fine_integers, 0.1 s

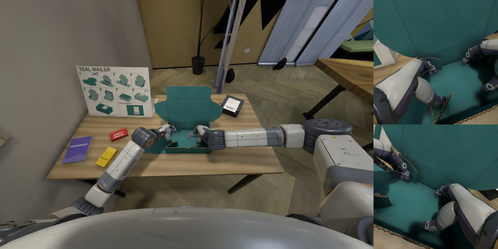R 493 -51 798, 5 26 -97, 100 -1 5, 80, tips 20 -1 124, 21 93 126, 5 94 125, -11 93 121, -27 96 107. L 497 74 806, 1 -47 -88, -100 -1 -1, 74, tips 15 -2 124, 21 -91 125, 4 -92 126, -13 -92 121, -27 -91 108. Base. Head 0 52. Camera 120 2 1402, 62 0 -79, 0 -100 0
49287,-5149,79790,-21041,-20994,-3252,7953,2012,-87,12417,2106,9301,12591,469,9431,12455,-1088,9325,12107,-2684,9615,10651,49725,7352,80642,19619,-19465,4938,7419,1534,-216,12433,2101,-9106,12523,360,-9165,12565,-1267,-9244,12129,-2678,-9112,10842,0,0,0,5,9069

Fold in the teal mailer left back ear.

49312,-5878,78003,-20910,-20718,-3111,7853,1490,3,12428,2101,9322,12588,394,9406,12486,-1216,9554,12197,-2798,9683,10603,49195,8168,80440,19593,-19468,4876,7625,1523,-75,12436,2103,-9122,12510,417,-9189,12534,-1272,-9249,12133,-2771,-9445,10693,2,2,1,9,9068
